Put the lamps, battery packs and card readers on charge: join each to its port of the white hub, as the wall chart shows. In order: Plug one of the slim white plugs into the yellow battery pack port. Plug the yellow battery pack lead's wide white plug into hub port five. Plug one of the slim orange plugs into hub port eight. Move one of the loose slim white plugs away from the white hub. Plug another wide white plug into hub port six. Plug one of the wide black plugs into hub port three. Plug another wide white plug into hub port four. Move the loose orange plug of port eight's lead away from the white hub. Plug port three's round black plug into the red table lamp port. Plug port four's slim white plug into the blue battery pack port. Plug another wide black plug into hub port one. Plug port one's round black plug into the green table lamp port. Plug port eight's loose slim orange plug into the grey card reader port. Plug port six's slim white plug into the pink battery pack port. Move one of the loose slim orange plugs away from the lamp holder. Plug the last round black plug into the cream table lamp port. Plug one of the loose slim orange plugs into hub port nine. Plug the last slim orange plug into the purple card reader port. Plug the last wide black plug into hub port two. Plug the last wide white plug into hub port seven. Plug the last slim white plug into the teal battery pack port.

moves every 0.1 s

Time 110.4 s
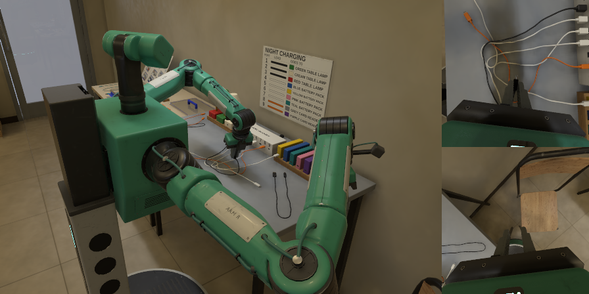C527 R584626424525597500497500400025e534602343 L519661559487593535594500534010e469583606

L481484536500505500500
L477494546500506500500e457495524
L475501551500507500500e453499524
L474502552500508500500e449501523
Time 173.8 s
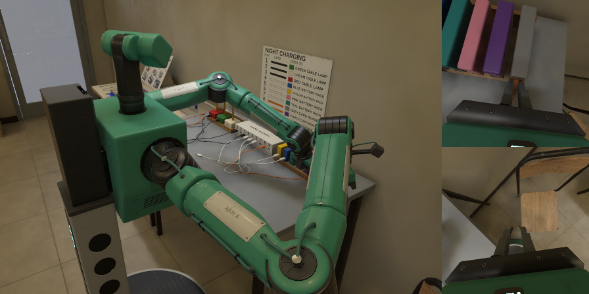C527 R583626424526597500497500400025e534602343 L597667526542587526554499416012e502587561

L498500501
L497499500
L497499500
hold
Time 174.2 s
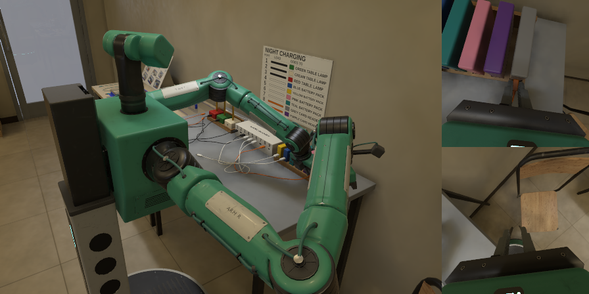C527 R584626424525597500498500400025e535602343 L597667526543586526554499416012e501586562

hold
L498499499500500500510
L498499499500500500507
L498499500
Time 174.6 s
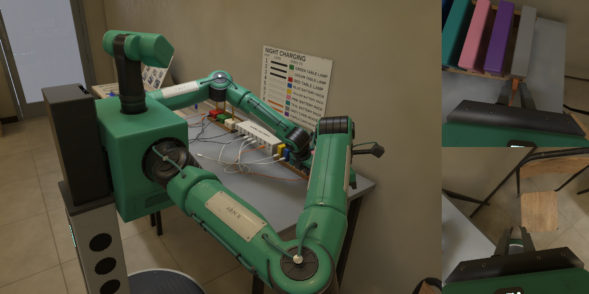C527 R584626424526597500498500400025e534602343 L596667525543586527554499416019e501585562

hold
L498497500
L497493499
L494487499500502500500
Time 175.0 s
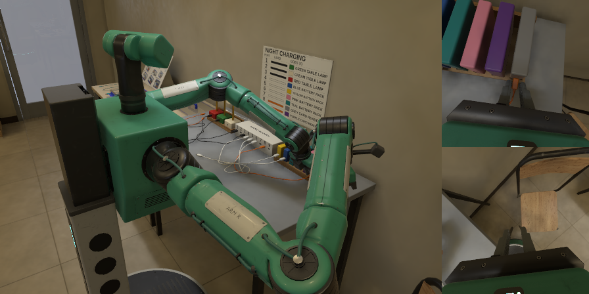C527 R584626424525597500497500400025e534602343 L596666525543586526554499416019e501585562

L491480499500504500500e494485506
L485479501500510500500
L478481504500517500500
L472488508500525500500
